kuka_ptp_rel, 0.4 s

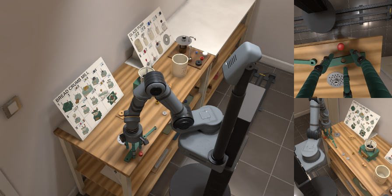R joints -46 8 23 139 -6 21 0, 366 266 16, 0 0 -100, -56 83 0, 66. Torso joints 713. Base. Camera -157 994 1423, 35 -58 -74, -86 -52 0

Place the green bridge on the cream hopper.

PTP_REL {A1 0.04, A2 0.04, A3 0.57, A4 0.14, A5 0.25, A6 -0.79, A7 0.08}
